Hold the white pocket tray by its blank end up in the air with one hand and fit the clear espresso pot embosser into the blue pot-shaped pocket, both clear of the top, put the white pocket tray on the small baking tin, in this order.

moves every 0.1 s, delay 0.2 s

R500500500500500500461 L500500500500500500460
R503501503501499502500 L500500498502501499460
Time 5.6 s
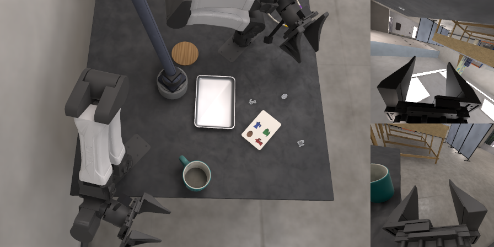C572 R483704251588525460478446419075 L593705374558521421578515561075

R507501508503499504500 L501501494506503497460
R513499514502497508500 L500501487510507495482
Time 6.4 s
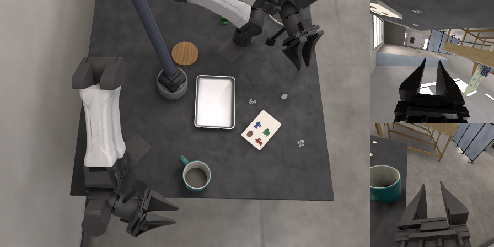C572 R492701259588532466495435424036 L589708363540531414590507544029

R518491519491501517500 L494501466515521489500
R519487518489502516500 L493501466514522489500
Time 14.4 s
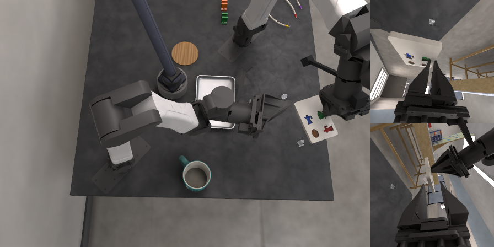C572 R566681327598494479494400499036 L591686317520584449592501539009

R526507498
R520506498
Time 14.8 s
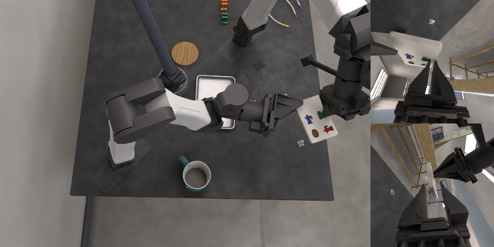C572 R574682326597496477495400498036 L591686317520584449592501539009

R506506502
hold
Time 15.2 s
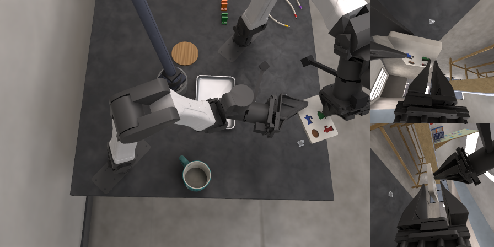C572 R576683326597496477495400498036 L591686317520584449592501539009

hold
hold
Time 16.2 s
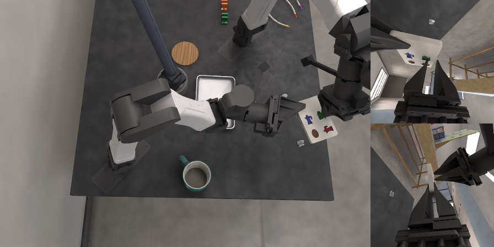C572 R576684326597497477496400498008 L591686317520584449592501539017

L502498501502498501500
L499496502503498501500
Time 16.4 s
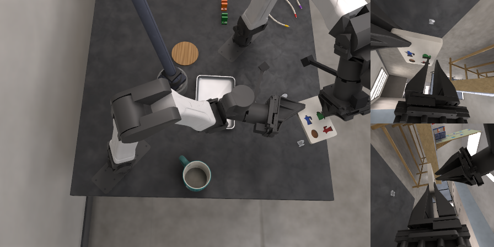C572 R576684326597497477497400499008 L591686317520583449592501539016

L495494503504499502500
R503500502499497499500 L490491507504500501522
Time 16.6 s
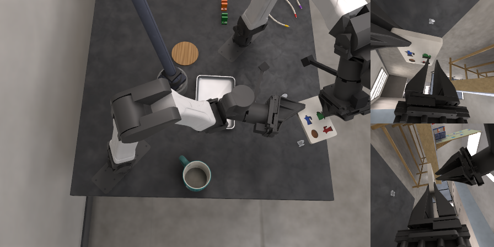C572 R576684326597497477497400499008 L591686317520583449592501539016

R501503504498493499500 L486486512
R500506504495488499500 L480489518505500501500
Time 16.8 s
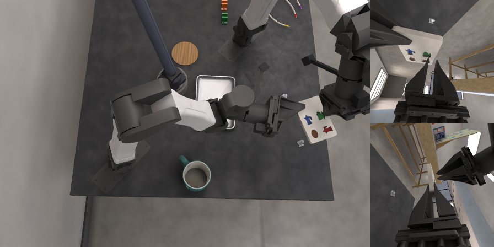C572 R576684326597497477497400499008 L591685317520584449592501539016

R500509504493481498500 L472495524507500502500
R501512503490476498500 L468501529509500502500
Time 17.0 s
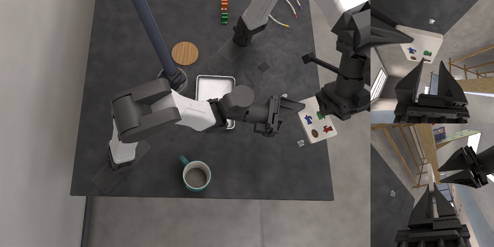C572 R576684327598497479497400499008 L590684318520584450592501539038

R501514502489472498500 L464507532510500502500
R503512502488469497500 L464518533512501503500
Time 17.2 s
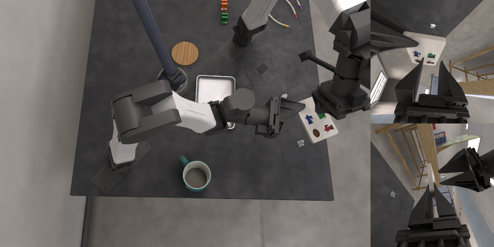C572 R576685326599497484497400501008 L587684320518586453593501538038

R503507503487467495500 L466527531513501503500
R504507503487465495500 L470532525512501503500
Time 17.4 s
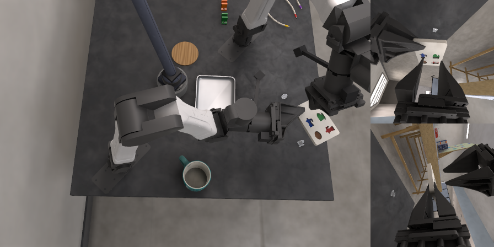C572 R577687324600497493497400505008 L582683323517587455593500536038

R505508503487464497500 L472535519510501502500
R504508502488464497500 L474538514510501502500
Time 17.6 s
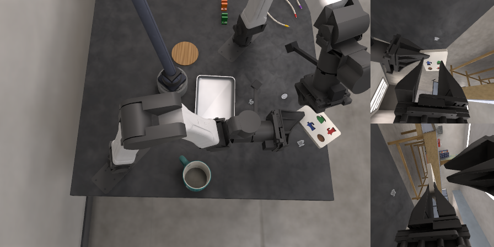C572 R578690322600498505498401510008 L577687327515590460594500535038

R501513501488464499500 L475543511511501503500
R498521499487464501500 L476546510511501503500
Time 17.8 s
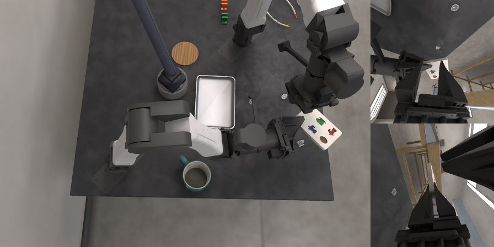C572 R579693320598498518496401514008 L572693330512593467594499533038

R497527498487465503500 L476548511512501503500
R497527496488466504500 L475550513513502504500
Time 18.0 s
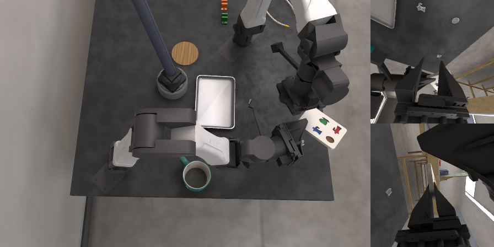C572 R581692319595497531491402519008 L568699333510596472595499531038

R497526493489467504500 L472549513512502505500
R497522492490469503500 L472545512511502505500
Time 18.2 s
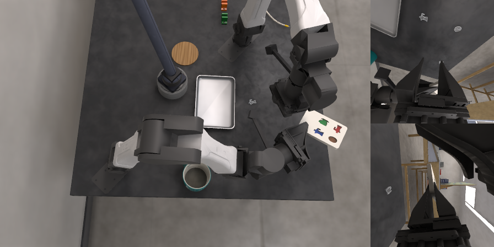C572 R582695317590500544489403523008 L564704335508597477595499530038

R498519491491473502500 L473541510509502505500
R499515492493479501500 L476539509508502504500
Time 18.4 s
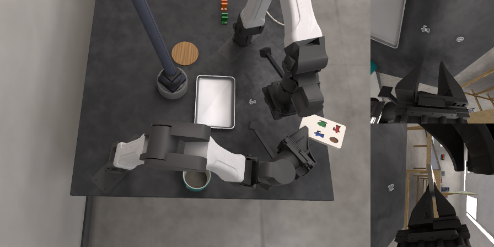C572 R582698315583504555487404526008 L560712337506599484596499528038

R500510495495486500500 L481537507507501503500
R500507498497491499500 L486533506505500502500
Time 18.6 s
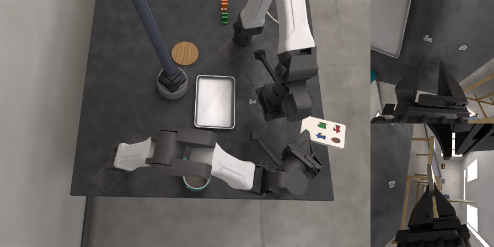C572 R583700313576507564484406529008 L557717339504599490596499526038

R500505500499495499500 L491528504503500502500
L494521504502499502500
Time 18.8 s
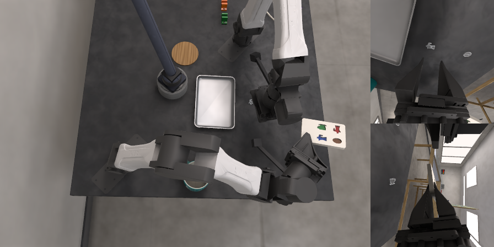C572 R584701312571509569482407531008 L554722341502600494597499525038

L496515503502500501500
L496511503
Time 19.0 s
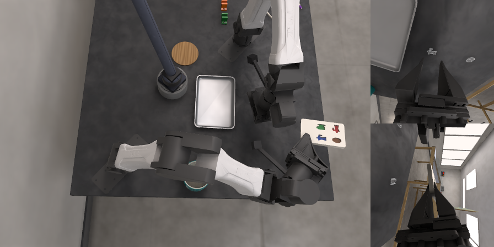C572 R584701312570509571481407531008 L553726342502600496597499524038

hold
hold
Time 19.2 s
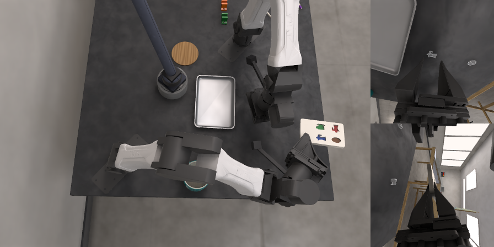C572 R584701312570510571481407531008 L552728343501600497597499524038

L497506503502499501500
hold
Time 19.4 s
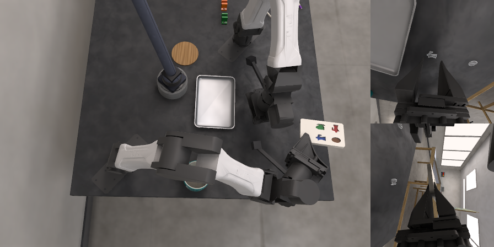C572 R584701312569510571481407531008 L552729343501600497597499524038

hold
L496505500498499501500
L495506499495499501500
L494509500494500501500
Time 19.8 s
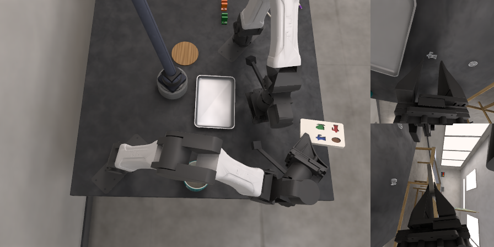C572 R584701312569510571481407531008 L552729343501600497597499524038

L494509501495500501500
L494509501497500501500
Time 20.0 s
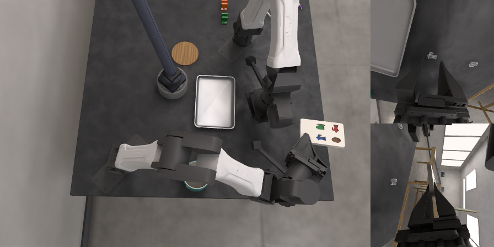C572 R584701312569510571481407531008 L552730343502600496597499525038

L495509501500500501500
L496508502
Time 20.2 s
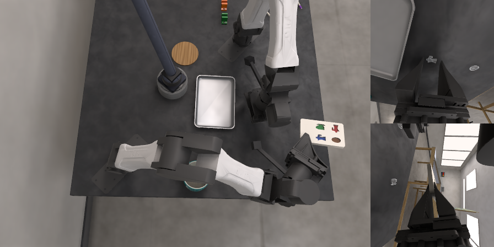C572 R584701312569510571481407531008 L552732344501600496597500524038

hold
hold
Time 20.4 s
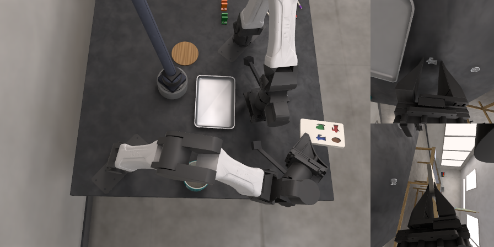C572 R584701312569510571481407531008 L551733344501600495597500524038

hold
hold
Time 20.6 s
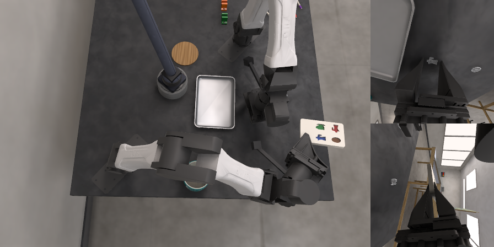C572 R584701312569510571481407531008 L551733344501600495597500524038

L497504502501499501482
hold
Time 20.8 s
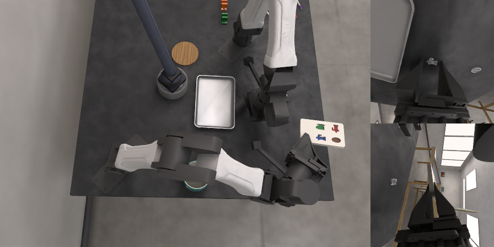C572 R584701312569510571481407531008 L551733344501600495597500524038

hold
L497504502501499501495
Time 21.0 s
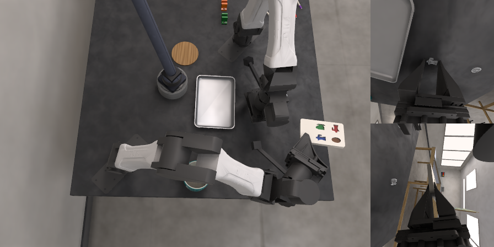C572 R584701312569510571481407531008 L551733344501600495597500524023

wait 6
L501493503502501501500
L506481504
L514469501502503499500
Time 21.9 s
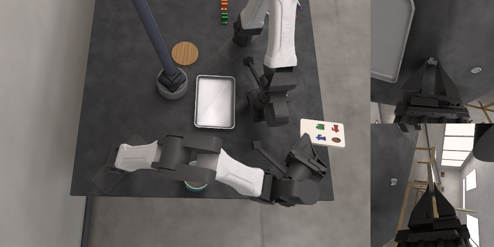C572 R584701312569510571481407531008 L551733344501600495597500524023

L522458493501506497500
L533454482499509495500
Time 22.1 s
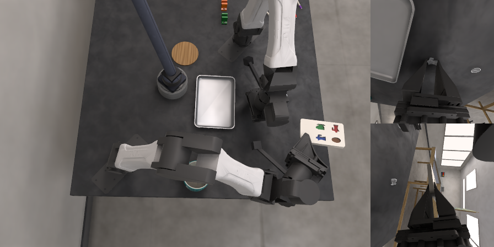C572 R584701312569510571481407531008 L552733345501600496597500524023

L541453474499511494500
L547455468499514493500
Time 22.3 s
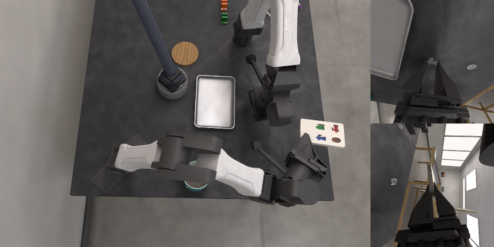C572 R584701312569510571481407531008 L554729344502600497597499524023

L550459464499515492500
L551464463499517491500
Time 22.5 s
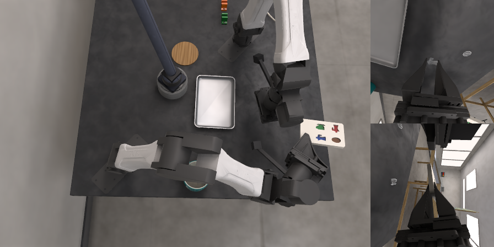C572 R584701312569510571481407531008 L558721339504600493598498521024

L551465462498519491500
L551465460497520490500
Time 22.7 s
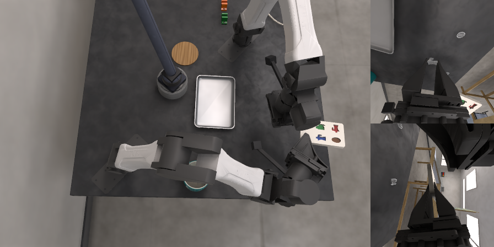C572 R584701312569510571481407531008 L565714332507599489599495516023

L550467460496520490500
L547472462496518490500
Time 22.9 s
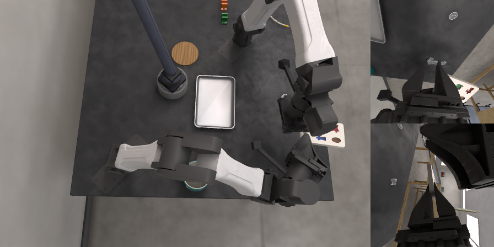C572 R584701312569510571481407531008 L572709326510598485599491510023

L542478465496515491500
L533489468496512494500
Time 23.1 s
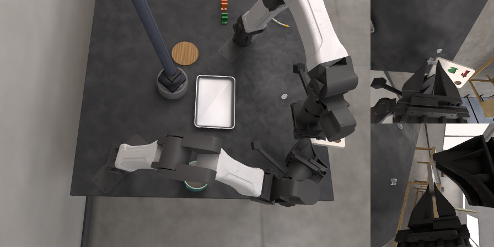C572 R584701312569510571481407531008 L579703318514597480599487503023

L523501473496508497500
L513512484499505500500
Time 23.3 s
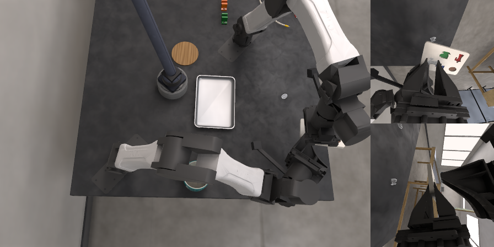C572 R584701312569510571481407531008 L586698312517595474598482497023

L505519494502503502500
L501517497
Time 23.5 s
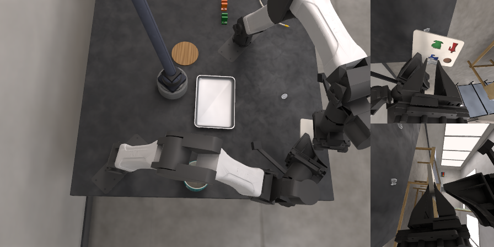C572 R584701312569510571481407531008 L590696307518594470598479493023

L500515498
hold
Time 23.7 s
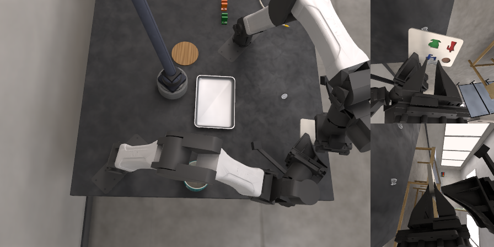C572 R584701312569510571481407531008 L591697306518594470597479492023

L501511499502501501500
hold
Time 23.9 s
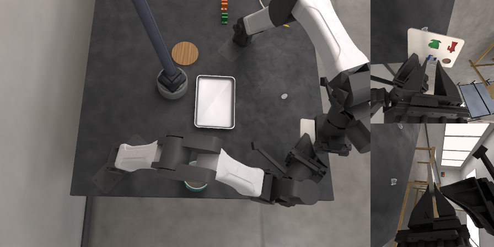C572 R584701312569510571481407531008 L591698306517594471598480492023

hold
hold
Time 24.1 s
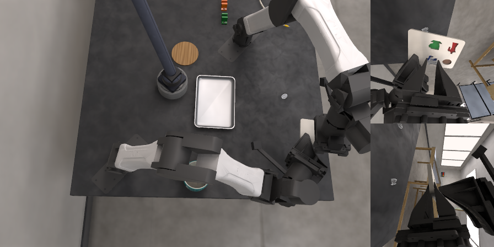C572 R584701312569510571481407531008 L591699306517594471598480491023

L501511497
L501512496502501502500
L500513495
L500514495
L500512496501501502500
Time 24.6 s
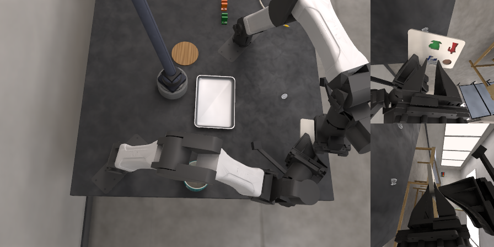C572 R584701312569510571481407531008 L591699306517594471598480491023

L501510496
hold
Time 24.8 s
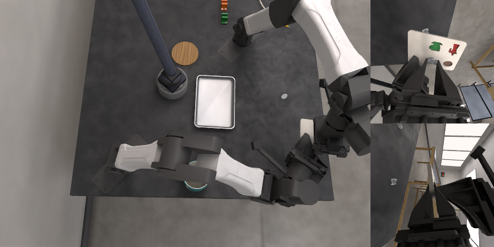C572 R584701312569510571481407531008 L591701306516595472598481491023

hold
hold
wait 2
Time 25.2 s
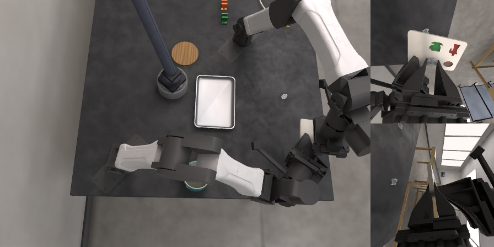C572 R584702312569510571481407531008 L591701306516595472598481491023

L501499499499501500500
L501490500497501500500
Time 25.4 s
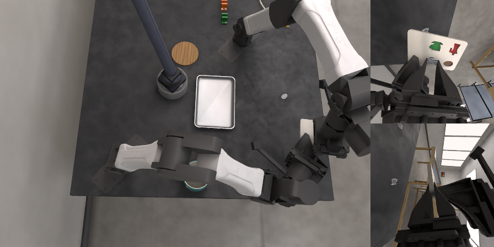C572 R584702312569510571481407531008 L591701306516594471598481491023

L501488500496501500500
L500490500
L500499499499501501500
L500508498501501501500
L500510498502501501500
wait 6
L501509498502501501510
L501509498502501501505
